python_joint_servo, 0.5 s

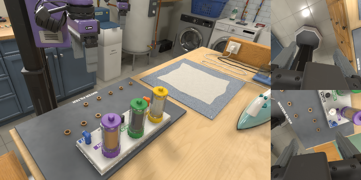R joints 154 3 -81 102 51 -85 -86, 221 -620 278, 0 -1 -100, 38 -92 1, 94. L joints 126 5 77 87 95 101 -136, 417 -74 247, 0 0 -100, 0 -100 0, 94. Torso joints 751. Base. Camera 244 -1114 509, 23 79 -56, 97 -22 8
right.servo_j([2.689, 0.060, -1.412, 1.778, 0.892, -1.489, -1.504])
right.gripper.move(0.094)
left.servo_j([2.202, 0.088, 1.336, 1.512, 1.665, 1.769, -2.375])
left.gripper.move(0.094)
torso.move(0.751)
base.move(0.000, 0.000, 0.000)

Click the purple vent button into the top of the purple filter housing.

right.servo_j([2.675, 0.055, -1.413, 1.805, 0.900, -1.472, -1.526])
left.servo_j([2.201, 0.088, 1.336, 1.513, 1.664, 1.767, -2.374])
